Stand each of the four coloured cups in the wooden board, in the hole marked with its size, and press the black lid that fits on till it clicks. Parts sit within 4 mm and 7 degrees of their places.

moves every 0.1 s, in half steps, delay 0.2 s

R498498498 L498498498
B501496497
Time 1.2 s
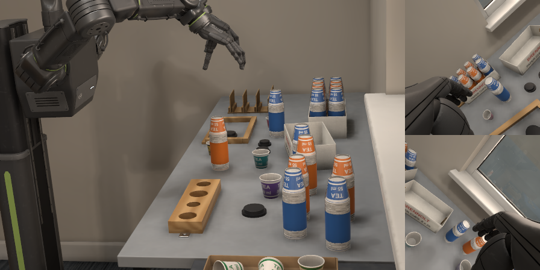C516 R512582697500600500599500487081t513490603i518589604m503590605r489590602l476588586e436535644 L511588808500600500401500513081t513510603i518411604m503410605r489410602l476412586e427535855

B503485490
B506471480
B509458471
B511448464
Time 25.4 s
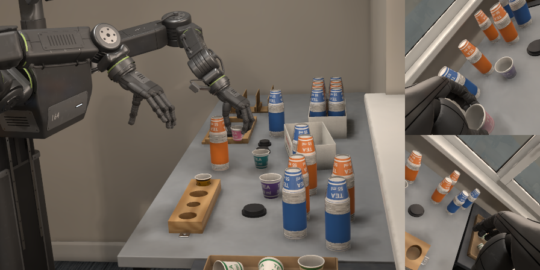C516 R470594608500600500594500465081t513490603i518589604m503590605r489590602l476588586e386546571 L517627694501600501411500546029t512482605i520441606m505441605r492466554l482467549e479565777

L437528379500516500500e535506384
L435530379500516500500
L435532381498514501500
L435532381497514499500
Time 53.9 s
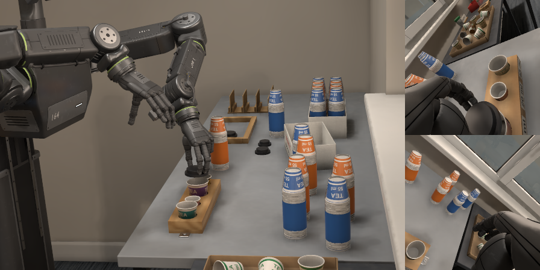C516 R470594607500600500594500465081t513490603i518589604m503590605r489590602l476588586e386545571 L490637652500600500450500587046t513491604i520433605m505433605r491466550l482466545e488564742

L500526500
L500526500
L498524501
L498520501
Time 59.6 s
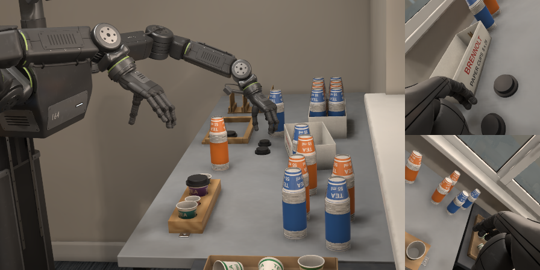C516 R470594608500600500594500465081t513490603i518589604m503590605r489590602l476588586e386545571 L541649770500600500429500570048t513491604i520431605m506430605r492466556l482467550e459578801

hold
hold
hold
L499498496
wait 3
L496508500
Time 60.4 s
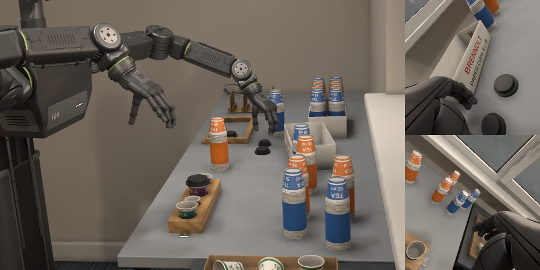C516 R470594608500600500594500465081t513490603i518589604m503590605r489590602l476588586e386545571 L542649770500600500429500570048t513491604i520431605m506430605r492466556l482467550e459578800

L495520498
L495530498
L497534499t500497500i500503500m500503500
L497532499t500491500i500508500m500508500
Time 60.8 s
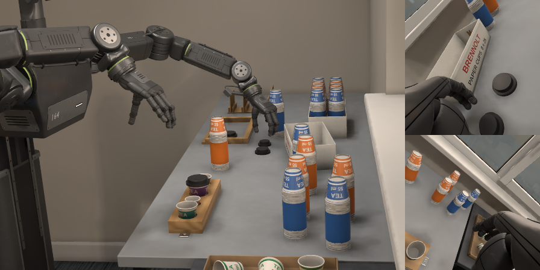C516 R470594608500600500594500465081t513490603i518589604m503590605r489590602l476588586e386545571 L541651770500600500429500570048t513491604i520431605m506430605r492466556l482467550e459578800

L498528501t500495500i500506500m500506500
L497518499t500495500i500502500m499502500r500500499l500500499
L497510499499500498500t500499500i500501500m500502500r500501500l501500500
Lt500496500i500504500m500505500
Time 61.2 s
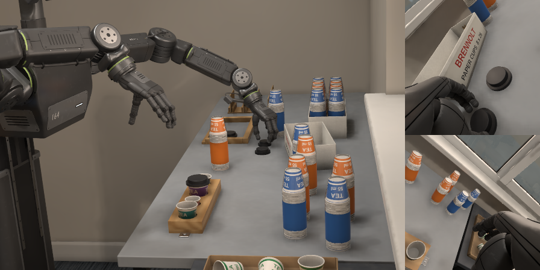C516 R470594608500600500594500465081t513490603i518589604m503590605r489590602l476588586e386545571 L541657770499600500429500570036t513485604i520437605m506437605r492466556l482467550e461580799

Lt500496500
Lt500496500i500504500m500504500
Li500499500m500501499
Lt500496499i500501500m500502499r500500498l500500498
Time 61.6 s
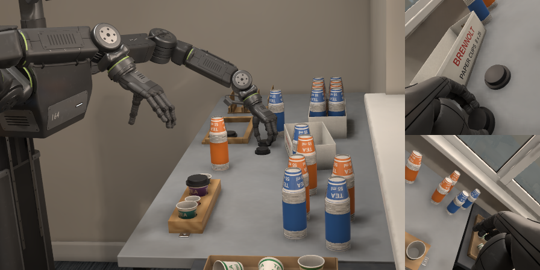C516 R470594608500600500594500465081t513490603i518589604m503590605r489590602l476588586e386545571 L541657769500600500429500570029t513482605i520440605m506440605r492467556l483467550e461581799

hold
Lt500495499i500502500m500504500r500500497l500500498
Ll500500498
L497490497r500500498
L498472494r500499498l500499498
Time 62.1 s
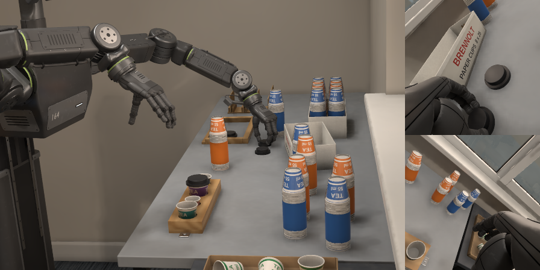C516 R470594608500600500594500465081t513490603i518589604m503590605r489590602l476588586e386545571 L541658769500600500429500570028t513481604i520440605m506440605r492467554l482467548e461581799

L493454477
L486444452502498499500
L477440423
L472442399
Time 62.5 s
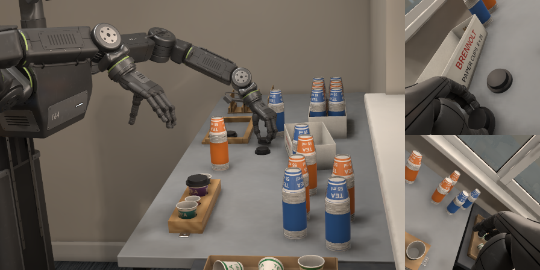C516 R470594608500600500594500465081t513490603i518589604m503590605r489590602l476588586e386545571 L541654768500600500429500570028t513481604i520441605m506441606r492466551l482466546e460580800

Re502502499 L468446384e509474495
L466450376
L462456373
L460464372498498501500
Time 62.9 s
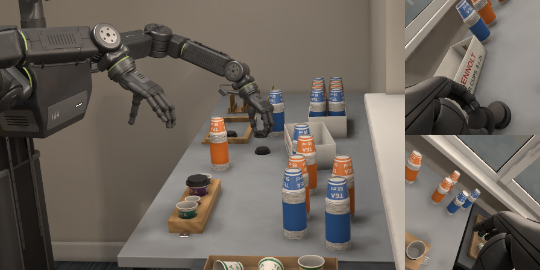C516 R470594608500600500594500465081t513490603i518589604m503590605r489590602l476588586e386546571 L537645753501600501428500570028t513481604i520441605m506441606r492466551l482466546e459576801

L460470372
L457476371
L455482370498498501500e549476449
L453486370
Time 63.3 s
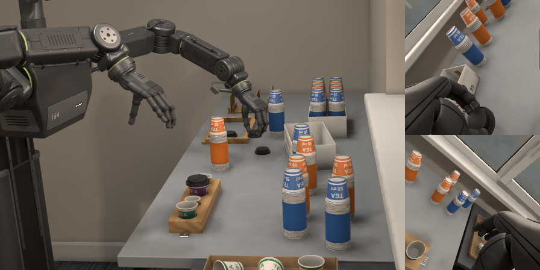C516 R470594608500600500594500465081t513490603i518589604m503590605r489590602l476588586e386546571 L531638732500600501428500569028t513481604i520441605m506441606r492466551l482466546e463572797

L451486371500496500500
L447488372
L443488374500496500500e554486417
L442486377498496501500e551486414
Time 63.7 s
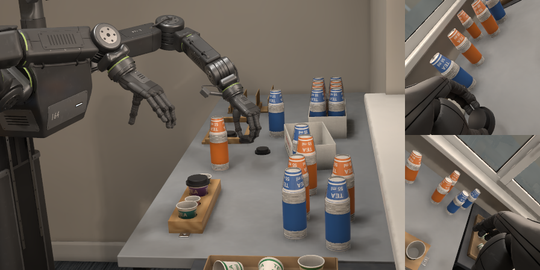C516 R470594608500600500594500465081t513490603i518589604m503590605r489590602l476588586e386546571 L524636710500600501427500568028t513481604i520441605m506441606r492466551l482466546e471569788

L440484377498494501500e548484407
L438482378
L437482379500494500500
L435480379
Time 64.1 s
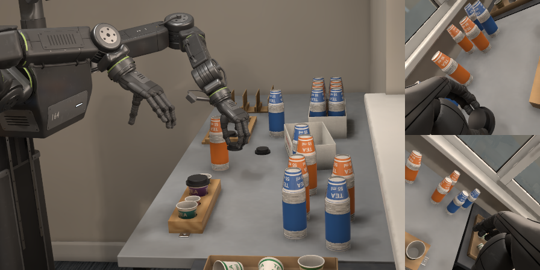C516 R470594608500600500594500465081t513490603i518589604m503590605r489590602l476588586e386546571 L515634688500600501425499567028t513481604i520441605m506441606r492466551l482466546e480566774

L435478381499496498500e527490387
L435476381497496499500e519484381
L435480381497494499500
L435492381
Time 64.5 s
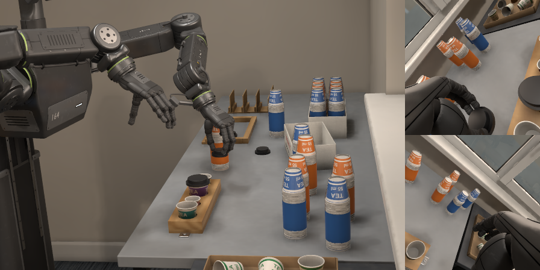C516 R470594608500600500594500465081t513490603i518589604m503590605r489590602l476588586e386546571 L504631668500600501424499564028t513481604i520441605m506441606r492466551l482466546e486565755

L439514386498496501500
L445540395500496500500e492532379
L456560414e489540397
L468570439e489542425
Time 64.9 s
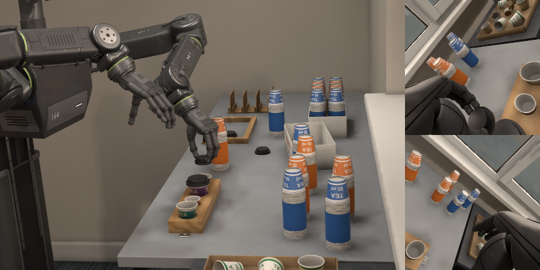C516 R469594607500600500594500465081t513490603i518589604m503590605r489590602l476588586e386546571 L494629647500600501422500562028t513481604i520441605m506441606r492466551l482466546e488564734

L481558467497498499500
L491534486
hold
hold
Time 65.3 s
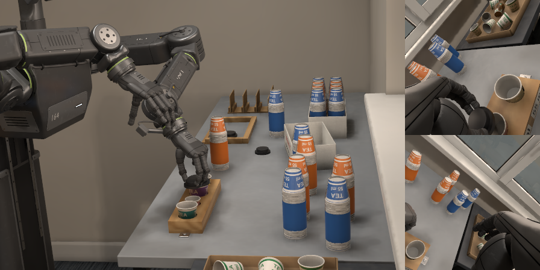C516 R469594607500600500594500465081t513490603i518589604m503590605r489590602l476588586e386546571 L488640635500600501421499561028t513481604i520441605m506441606r492466551l482466546e486571719

hold
hold
Lm500504498r500499499
hold
L500500506
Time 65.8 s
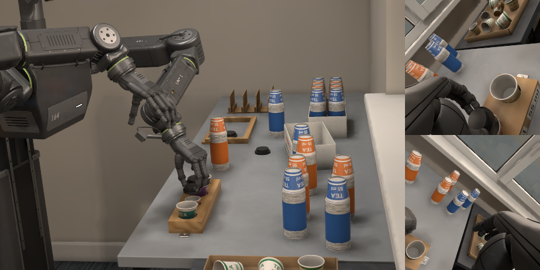C516 R469594607500600500594500465081t513490603i518589604m503590605r489590602l476588586e386546571 L487641634500600500420500560028t513481604i520441605m506441606r492466551l482466546e486572718

hold
hold
hold
hold
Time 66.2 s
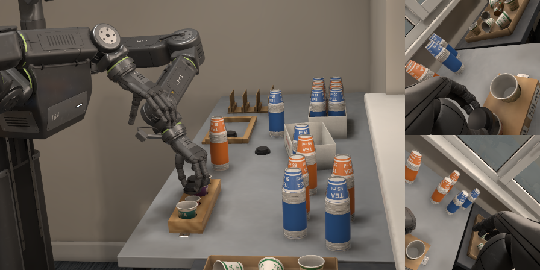C516 R470594607500600500594500465081t513490603i518589604m503590605r489590602l476588586e386546571 L487641634500600500420500560028t513481604i520441605m506441605r492465550l482466546e486572719

L499508503
L498516501
L498522501499500503500
L496524501
L496522501
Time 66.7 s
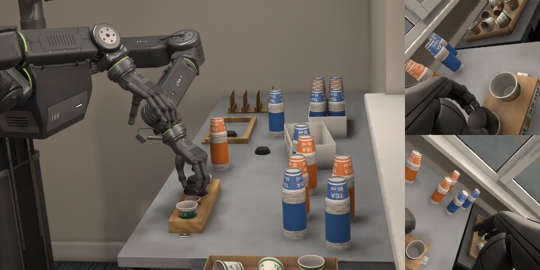C516 R469594607500600500594500465081t513490603i518589604m503590605r489590602l476588586e386546571 L487643634500600500420500560028t513481604i520441605m506441605r492465550l482466546e486573719

L498518501
L498518501
L499520503
L499524503
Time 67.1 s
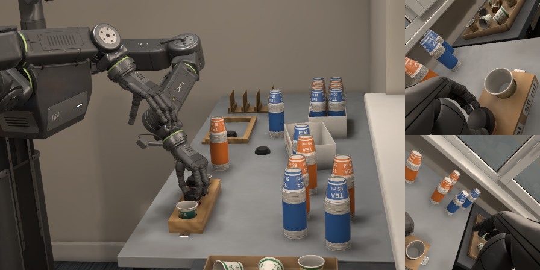C516 R470594607500600500594500465081t513490603i518589604m503590605r489590602l476588586e386546571 L487647634499600500420499560028t513481604i520441605m506441605r492465550l482466546e486576718

L497530503
Lm500502501
L498528505
hold
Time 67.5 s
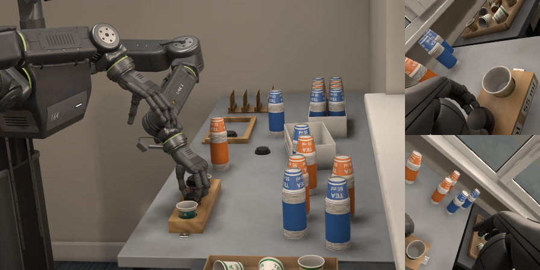C516 R469593608500600500594500465081t513490603i518589604m503590605r489590602l476588586e386546571 L487648634500600499420501560028t513482604i520441605m506442604r492465550l482466546e486577718

hold
L500514504
L500502504503500501500t500496500m500501501
L499498503t500499500m500501500e500488500
Lt500501500i500499500m500499500e499490498
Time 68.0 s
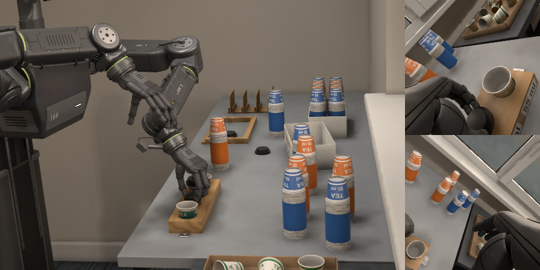C516 R469594608500600500594500465081t513490603i518589604m503590605r489590602l476588586e386546571 L487648634500600499420501560028t513482604i520441605m505442604r492465550l482466546e486578718

L497498503t500501500i500498500
Lt500502500i500497500m500498500
Lt500503500i500497500m500497500
Lt500503500i500497500m500496500
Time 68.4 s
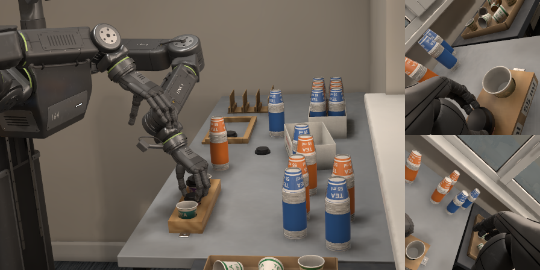C516 R470594607500600500594500465081t513490603i518589604m503590605r489590602l476588586e386546571 L487648634500600500420500560030t513483604i520441605m506441604r492465550l482466546e486576718

hold
Li500497500r500500501l500500501
Lt500501500m500498501r500500502l500501502
Lt500501500i500498500m500498501l500501503
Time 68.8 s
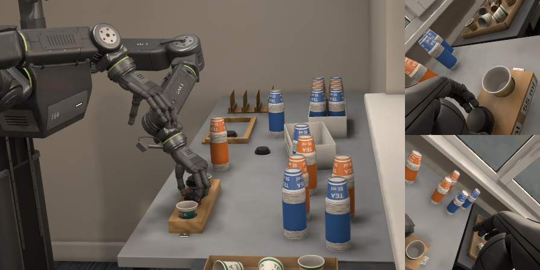C516 R470594607500600500594500465081t513490603i518589604m503590605r489590602l476588586e386546571 L487648634500600500420500560036t512486604i520437605m506437604r492465550l482466546e486576718

Lr500500502l501501502
L499494503
L500478504i500499500m500499500r500500502l500500501
L502456510t500503500i500497500m500497500l500500501
L509440529t500507500i500493500m500493500l500500501
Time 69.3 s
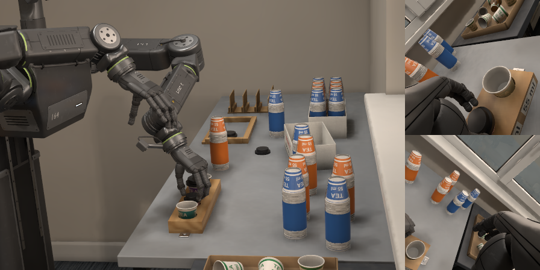C516 R470594607500600500594500465081t513490603i518589604m503590605r489590602l476588586e386545571 L487647634500600500420500560040t512487604i520435605m506435605r492465553l482467549e486576718

L520432552r500501501
L533430580e513448589
L542434599e509450608
L552444613r500500501e503460621
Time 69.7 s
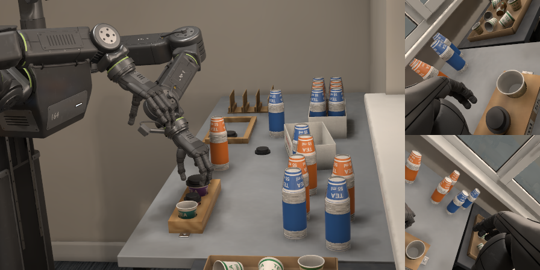C516 R469594607500600500594500465081t513490603i518589604m503590605r489590602l476588586e386545571 L489638639500600500420500561052t512493604i520428605m506428605r492466555l482468550e487571723

L558456619e497474625
L563476621e490488630
L568492622e482496622
L570506621e477506614
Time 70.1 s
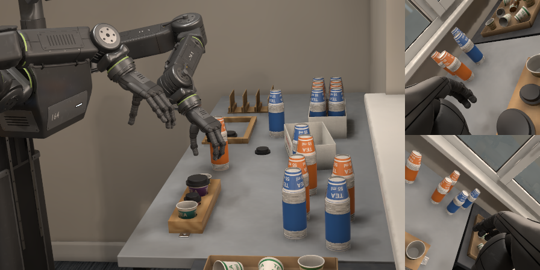C516 R470594607500600500594500465081t513490603i518589604m503590605r489590602l476588586e386546571 L498629658500600500420500561053t512494604i520428605m506428605r492466555l482467550e488564742

L572516620e472512607
L573524618e470516595
L573528618500502500500
L571526618
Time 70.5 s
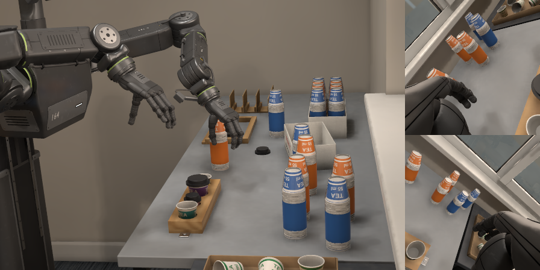C516 R470594608500600500594500465081t513490603i518589604m503590605r489590602l476588586e386546571 L511630678500600500420500561053t512494604i520428605m506428605r492466556l482467550e484564763

L567526620
L562524622
L558524623502498499500e463512559
L550526626e458510559
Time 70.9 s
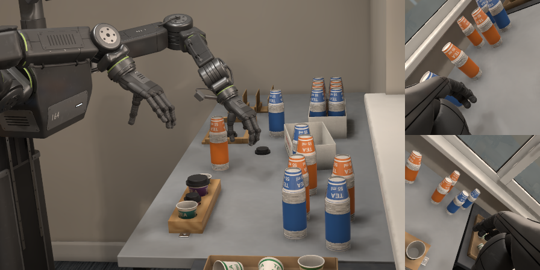C516 R470594608500600500594500465081t513490603i518589604m503590605r489590602l476588586e386546571 L523634698499600499421500561053t512494604i520428605m506428605r492466556l482467550e478568778

L545528628e459514554
L537532631e456520553
L531534632e460520545
L527538631e460518541
